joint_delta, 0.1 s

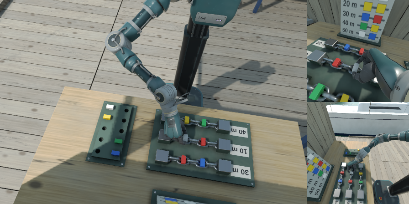R joints 51 41 -68 97 42 -44 71, 596 -25 63, 1 51 -86, 100 -1 0, 17, tips 15 24 124, 15 68 125, 6 45 63, -10 42 56, -22 41 51. Torso joints 763. Base. Camera 1002 -150 986, -52 -3 -85, -14 99 5

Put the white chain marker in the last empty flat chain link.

R494498499494495506499485t501517495i502483495m500500500r500500500l500500500 B500500500
